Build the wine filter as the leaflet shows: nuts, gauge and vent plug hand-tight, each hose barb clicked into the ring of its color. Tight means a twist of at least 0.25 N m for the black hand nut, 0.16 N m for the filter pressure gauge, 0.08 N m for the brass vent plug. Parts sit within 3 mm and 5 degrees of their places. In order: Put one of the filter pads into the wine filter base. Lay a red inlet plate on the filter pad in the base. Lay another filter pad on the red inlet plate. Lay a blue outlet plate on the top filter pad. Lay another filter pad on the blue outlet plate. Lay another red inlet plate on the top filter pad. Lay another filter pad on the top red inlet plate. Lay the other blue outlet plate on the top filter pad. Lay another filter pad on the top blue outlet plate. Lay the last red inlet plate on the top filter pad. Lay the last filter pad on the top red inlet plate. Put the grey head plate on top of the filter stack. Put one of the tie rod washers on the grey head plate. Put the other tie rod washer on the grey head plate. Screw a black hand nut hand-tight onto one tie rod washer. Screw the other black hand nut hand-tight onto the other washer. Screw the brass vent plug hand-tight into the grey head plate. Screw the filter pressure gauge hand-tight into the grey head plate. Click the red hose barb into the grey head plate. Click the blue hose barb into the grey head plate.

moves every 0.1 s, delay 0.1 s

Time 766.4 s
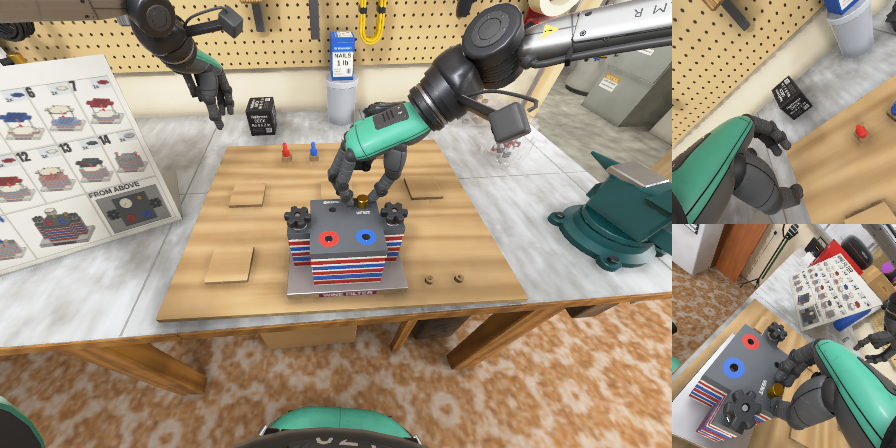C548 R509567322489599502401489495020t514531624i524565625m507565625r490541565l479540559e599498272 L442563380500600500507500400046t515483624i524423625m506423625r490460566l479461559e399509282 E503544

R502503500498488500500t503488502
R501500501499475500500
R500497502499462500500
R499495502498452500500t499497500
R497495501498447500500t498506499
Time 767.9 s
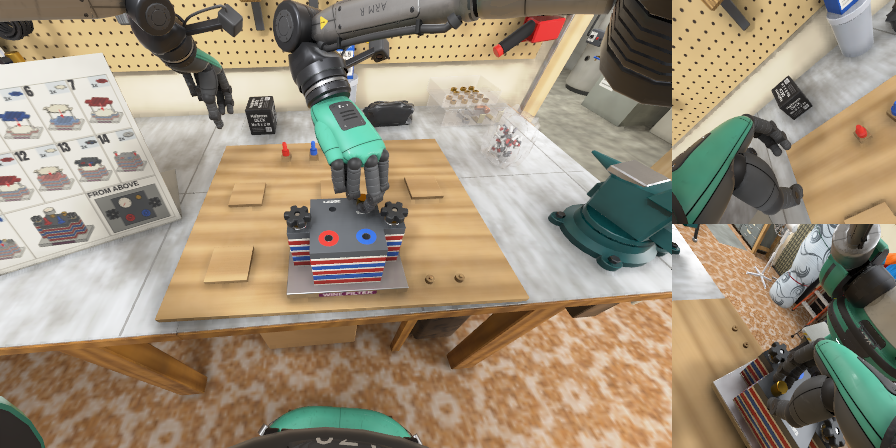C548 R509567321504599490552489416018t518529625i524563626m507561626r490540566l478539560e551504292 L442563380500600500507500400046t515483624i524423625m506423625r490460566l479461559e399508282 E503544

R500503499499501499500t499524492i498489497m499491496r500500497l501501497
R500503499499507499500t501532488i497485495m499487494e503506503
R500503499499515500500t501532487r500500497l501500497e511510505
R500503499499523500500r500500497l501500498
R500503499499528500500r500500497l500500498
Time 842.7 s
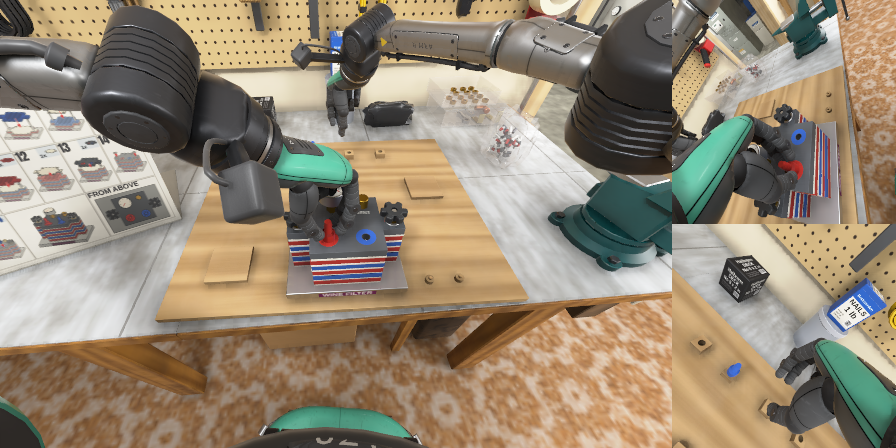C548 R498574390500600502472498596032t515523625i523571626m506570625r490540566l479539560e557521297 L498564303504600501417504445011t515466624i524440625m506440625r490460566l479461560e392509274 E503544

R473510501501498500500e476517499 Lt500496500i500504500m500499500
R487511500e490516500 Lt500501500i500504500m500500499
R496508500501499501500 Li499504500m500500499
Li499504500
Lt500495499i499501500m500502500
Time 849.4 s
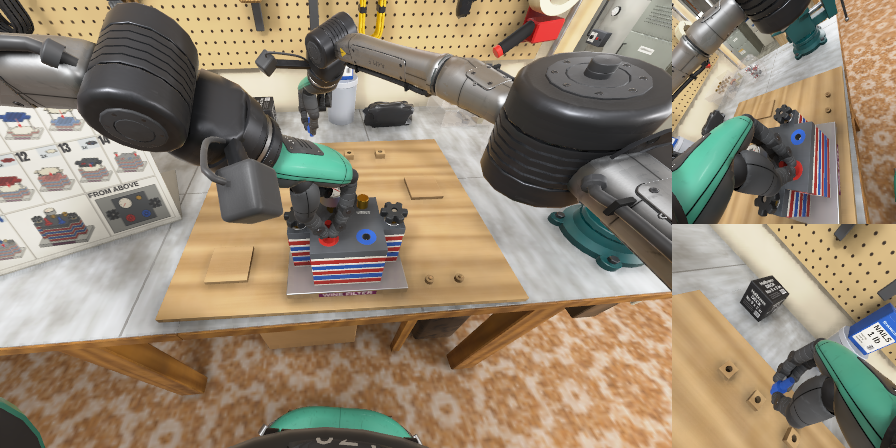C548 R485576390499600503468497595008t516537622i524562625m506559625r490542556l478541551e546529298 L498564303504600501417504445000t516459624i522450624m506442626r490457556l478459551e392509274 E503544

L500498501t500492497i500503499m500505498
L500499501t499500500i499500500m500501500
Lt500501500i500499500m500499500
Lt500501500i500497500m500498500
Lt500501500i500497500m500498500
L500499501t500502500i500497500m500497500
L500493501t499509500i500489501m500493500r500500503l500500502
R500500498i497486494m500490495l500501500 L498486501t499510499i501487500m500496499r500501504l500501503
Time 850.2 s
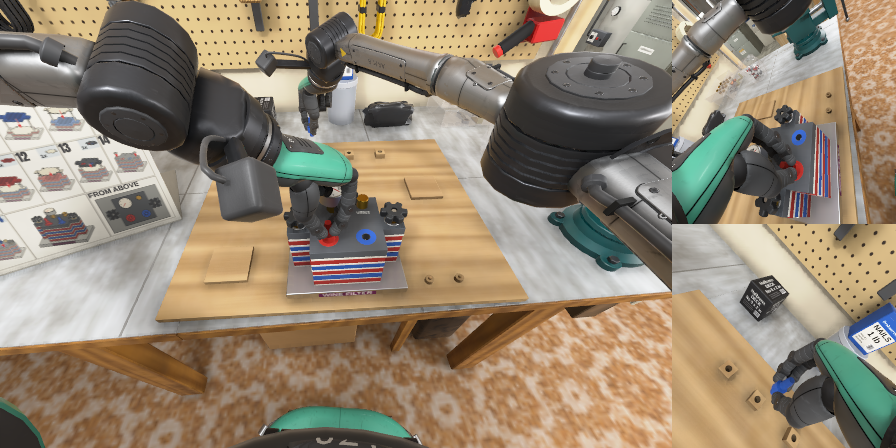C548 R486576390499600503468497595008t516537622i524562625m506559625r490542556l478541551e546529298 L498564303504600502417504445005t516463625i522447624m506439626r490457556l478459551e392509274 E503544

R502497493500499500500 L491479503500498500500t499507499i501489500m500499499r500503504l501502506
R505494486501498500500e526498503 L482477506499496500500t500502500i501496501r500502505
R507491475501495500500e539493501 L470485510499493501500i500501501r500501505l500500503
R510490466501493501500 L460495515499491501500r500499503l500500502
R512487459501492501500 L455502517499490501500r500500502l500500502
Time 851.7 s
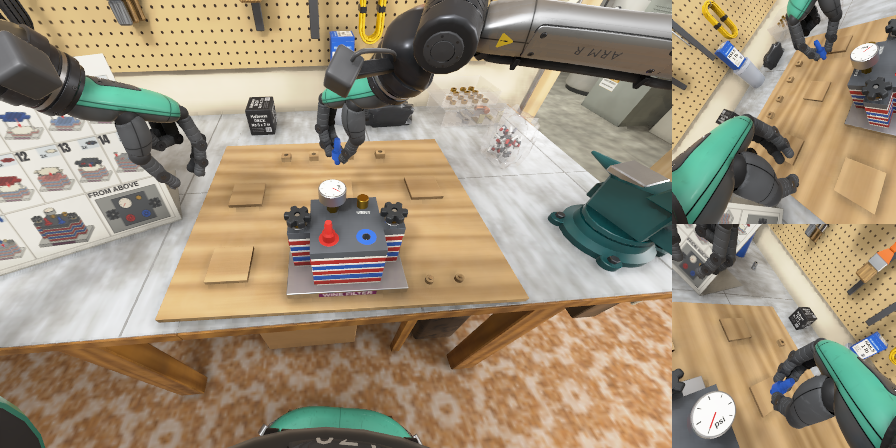C548 R502557335493599509435488575008t516537623i524561625m507559625r490543556l478542551e601519281 L446557323501600500446501416020t515471624i523436625m506436625r490460566l478460559e373530245 E503544

R515486453500490501500
R514492452500489501500e524501472
R513501454500488501500
R510515466499492501500
R506528479
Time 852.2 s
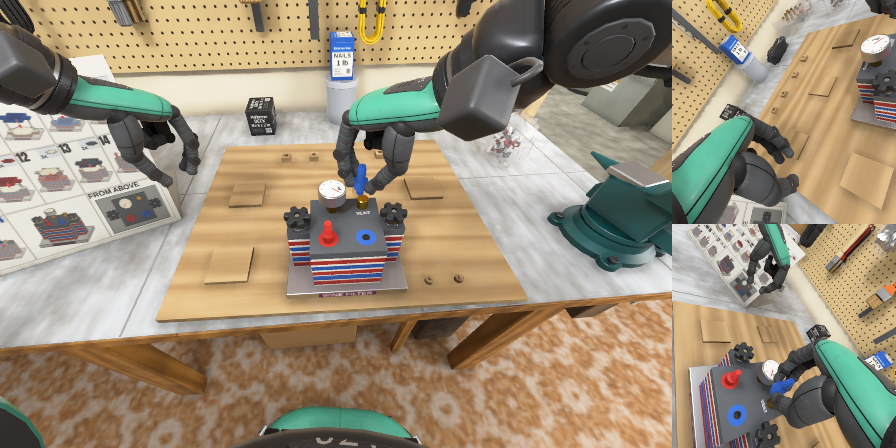C548 R509553310489599510422485561008t516537623i524561625m507559625r490543556l478542551e615521266 L443557324501600500448500415020t515471624i523436625m506436625r490460566l478460559e373531245 E503544

R503528491499499500500
R500520497
R500510499
hold
R500500500
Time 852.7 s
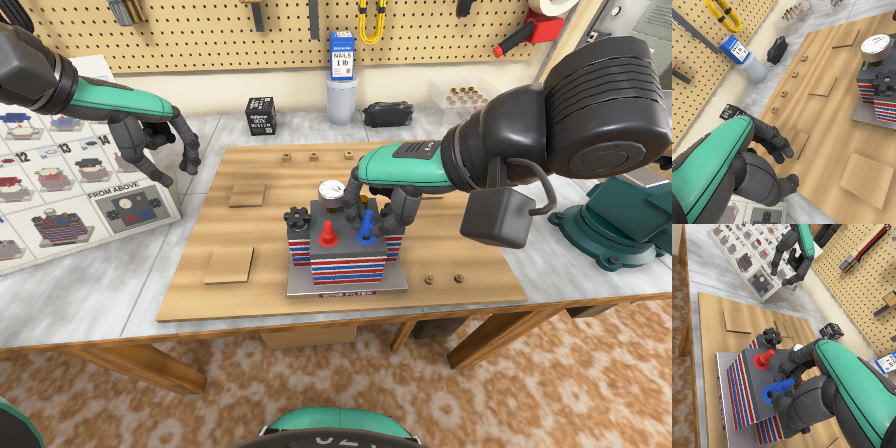C548 R511564305488599509420485559008t516537623i524561625m507559625r490543556l478542551e618526262 L443557324500600500448500415020t515471624i523436625m506436625r490460566l478460559e373531244 E503544

hold
hold
R500502501501500500500
R500505501502500500500
R500507500
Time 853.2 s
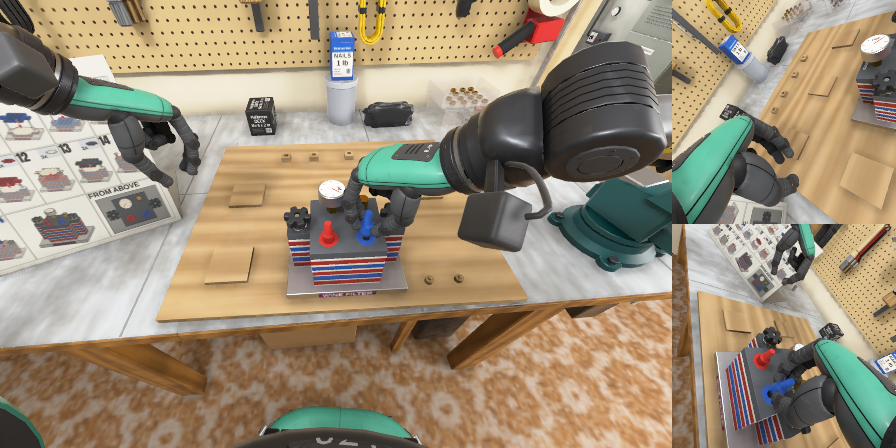C548 R511565305488599510420485559008t516537623i524561625m507559625r490543556l478542551e618526263 L443557324500600500448500415020t515471624i523436625m506436625r490460566l478460559e373531245 E503544

R500506500
R500504500i498487495m499490496
hold
hold
hold
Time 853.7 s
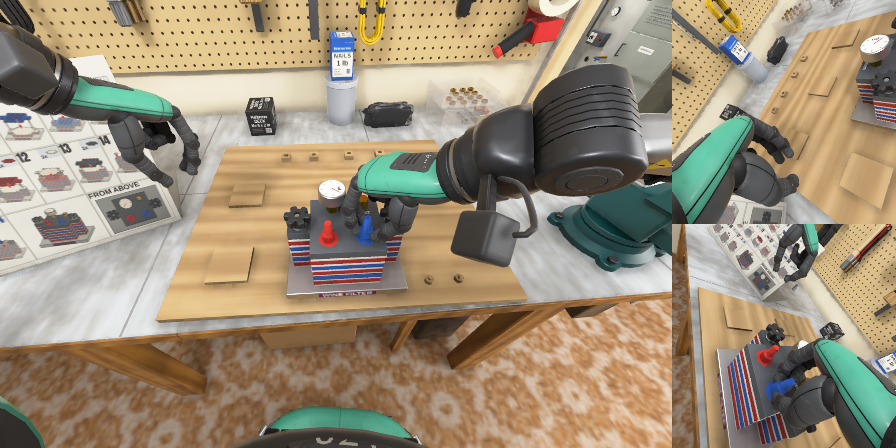C548 R511567305488599511420484559008t516537623i524561625m506559625r490543556l478542551e618528263 L443557324500600500448500415020t515471624i523436625m506436625r490460566l478460559e373531245 E503544

hold
hold
R500499500
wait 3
R500501500t501511496i499493498m500495498
R500503500t500499500i500499500m500499500
Ri500501500m500501500
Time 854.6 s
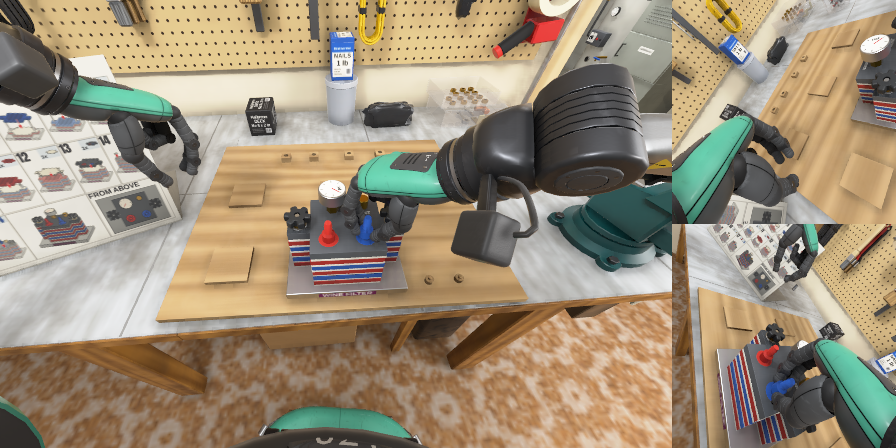C548 R511567305488599511420484559009t516536623i525561625m506559625r490543556l478542551e618528263 L443557324500600500448500415020t515471624i523436625m506436625r490460566l478460559e373531245 E503544

Rt500499500i500502500m500502500
Rt500498500i499502499m500502499
Rt500497500i500502499m500502499
Rt500489502i499507500m500509500r500500503l501498502
Rt499486502i499509500m500510500r500499504l500499503
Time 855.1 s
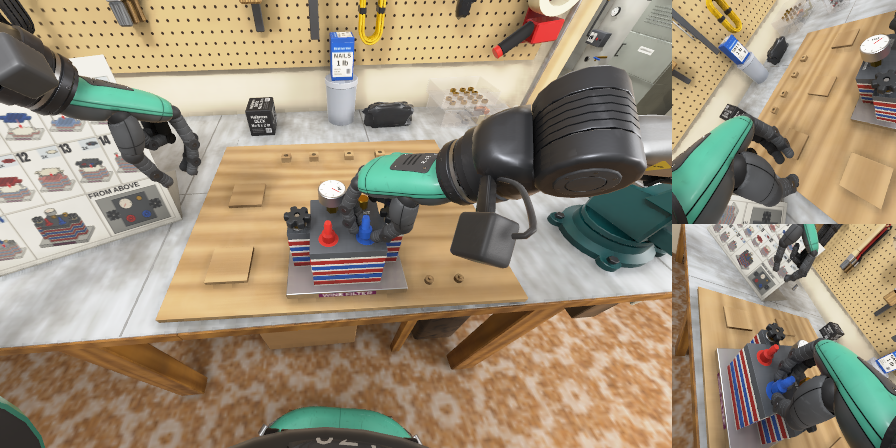C548 R511567305488599511421484559014t516535622i525565624m506563625r490543556l478542551e618528263 L443557324500600500448500415020t515471624i523436625m506436625r490460566l478460559e373531245 E503544

R500499500t499484503i499505501m500506501r500497504l501498505
R500496500t499491503i500498501m500497501r500498507l501498507
R500494500t499496501i500497500m500496500
R501493500t500501500i500495500m500494500
Ri500495500m500494500
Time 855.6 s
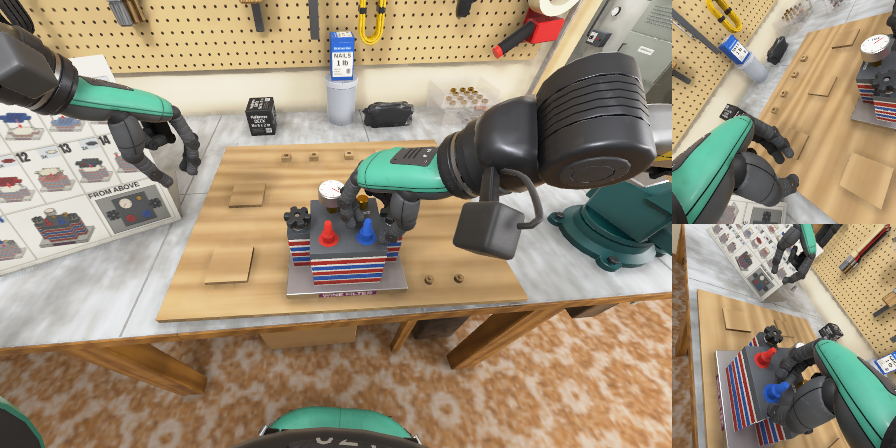C548 R511565305488599511420484559029t515524624i524569625m506567625r490540565l479539559e618527263 L443557324500600500448500415020t515471624i523436625m506436625r490460566l478460559e373531245 E503544

hold
Ri500495500m500494500
Ri500495500m500494500
Ri500495500m500494499
Ri500495500m500494499
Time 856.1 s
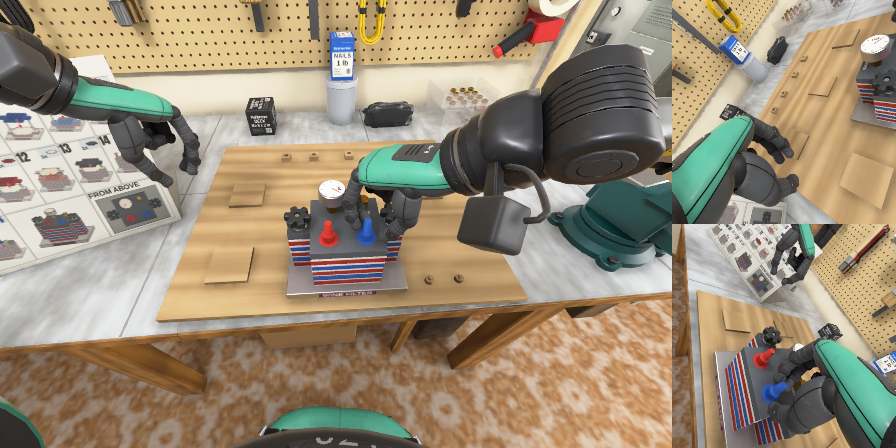C548 R511564305488599511420484559020t515525624i524562626m506558626r490540566l479539560e618527263 L443557324500600500448500415020t515471624i523436625m506436625r490460566l478460559e373531245 E503544

Ri500494500m500494500
Ri500494500
Rt500502500i500497500m500499500
R500500499t500506499i499498498m500499498l500500499
R500500499t501512497i498495497m500496497r500501498l500500498
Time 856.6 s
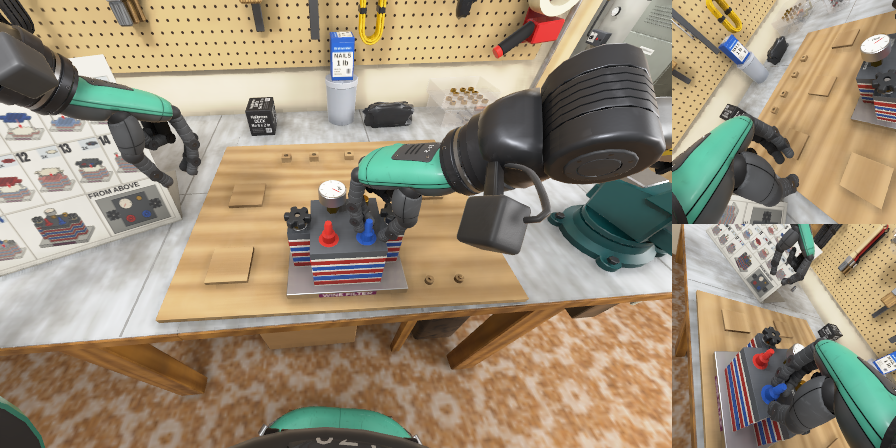C548 R511564305488599511421484559013t515526624i524556626m506552626r490540566l479539560e618527263 L443557324501600500448500415020t515471624i523436625m506436625r490460566l478460559e373531245 E503544

Rt501516496i498493497m500493496r500500497l501500497
Rt501513496
Rt501510497i498491497m499493497r500500497l501500497
Ri498490497m499493497r500500497
Ri498489496l500500497
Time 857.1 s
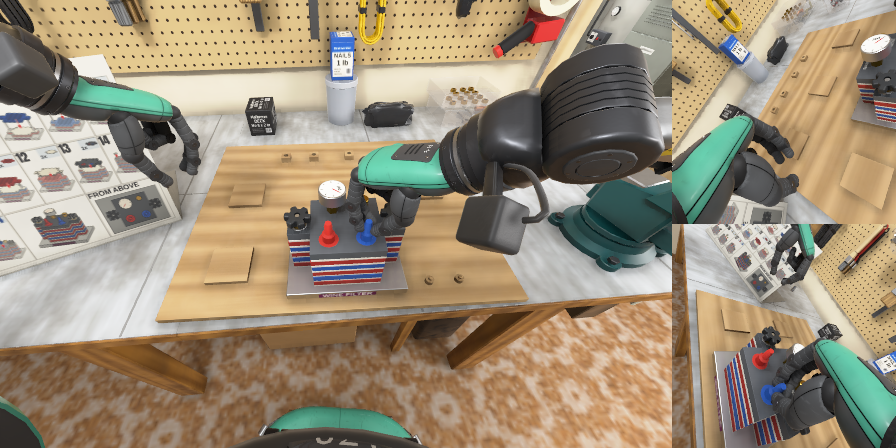C548 R511564305488599511421484559000t516536622i523556625m506548623r491540562l480539556e618527263 L443557324500600500448500415020t515471624i523436625m506436625r490460566l478460559e373531244 E503544

Rt501507499i498490497m500498500r499500497
Rt501502500i499492498m500500501l500501498
Rt501501500i499493498m500501501r500501498
Rt501503499r500501498l500501499
Rt501506499i498492497m500499500l500501499
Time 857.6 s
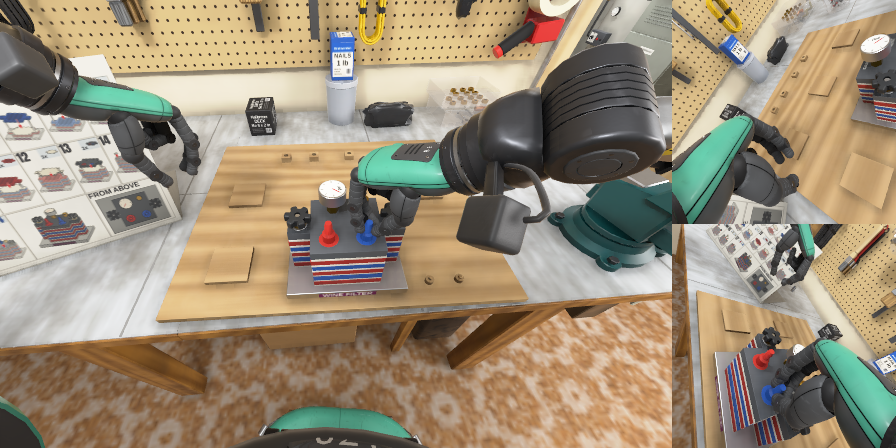C548 R511564305488599511421484559000t515535623i524554626m506545623r490541558l479540553e618527263 L443557324501600500448500415020t515471624i523436625m506436625r490460566l478460559e373531245 E503544

Rt502508498i498491497m500498499r500501499
R501504499t502510497i497490496m500497498r500501499l500501499
R501508499t502511496i497489495l500501499
R500510499r499501499
R500512499t503512497i497487496m499496499r499501499
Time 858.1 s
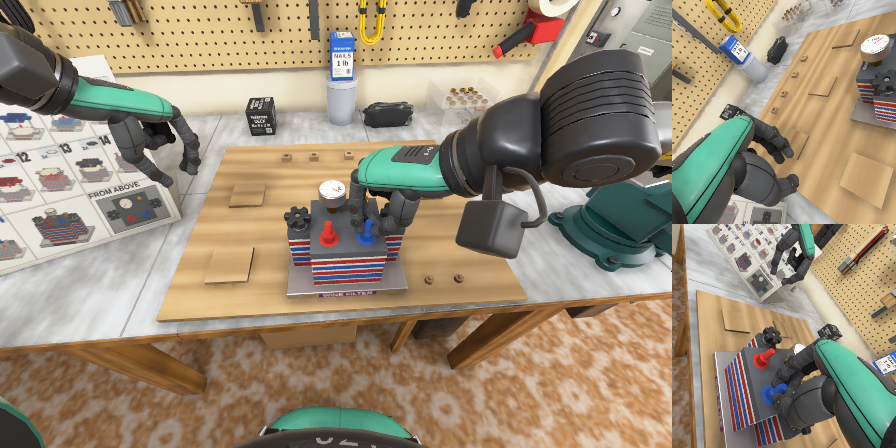C548 R511565306488599511421484558000t515537623i524554626m506544622r490542557l478541551e618527263 L443557324501600500448500415020t515471624i523436625m506436625r490460566l478460559e373531245 E503544

R501512499499500499500t502513496i497489496
hold
hold
hold
R501507500e500497500
R501502500e499495500
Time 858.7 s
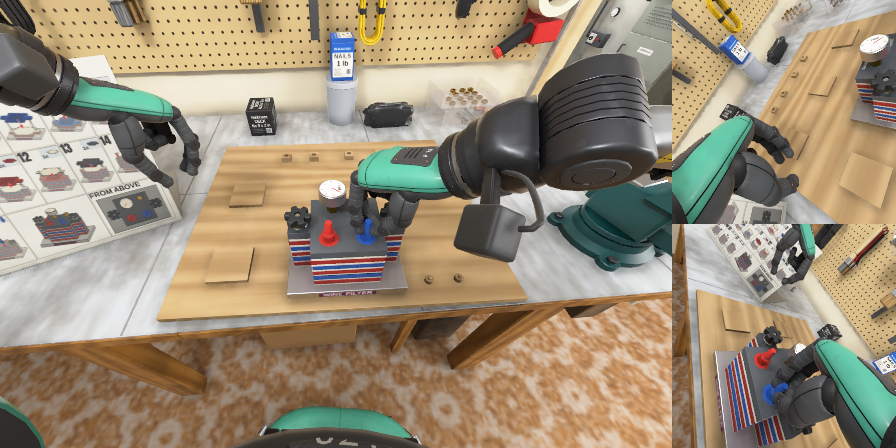C548 R511565306488599512421483558000t514538622i524555626m505543622r490542556l478541551e618527263 L443557325501600500448500415020t515471624i523436625m506436625r490460566l478460559e373531245 E503544

R500498500e499498501
R500494500
R501494500t502510497i498489496r500501500
Rt501508498i498490497m500498499 L500499499
Rt501510497i498489497m500497499
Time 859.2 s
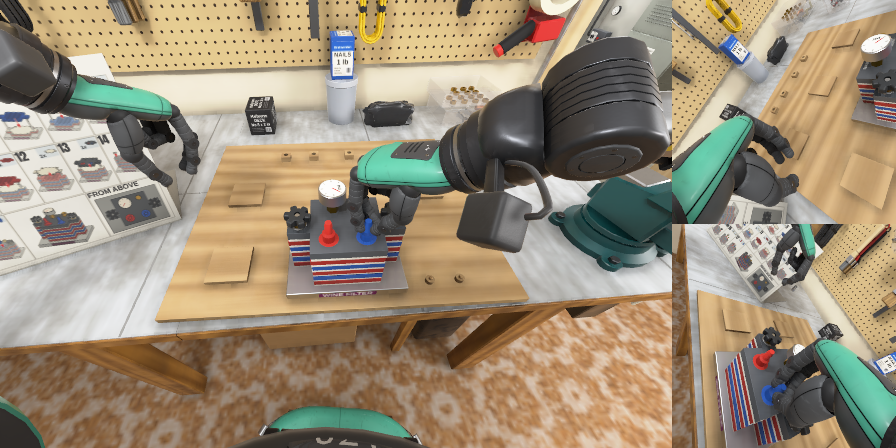C549 R511564305489599510420485559000t515537623i524555626m505543623r490543556l478541551e618525263 L443557324501600500448500415020t515471624i523436625m506436625r490460566l478460559e373531244 E503544

Rt501512496i497488496m500496498
Rt501510497i498491497m500497498
Rt500503499i499497499m500499499
R501499499t500499500i500501500m500501500
Rt500499500i499502500m500502500
R500500500t500498500i499502499m500503500
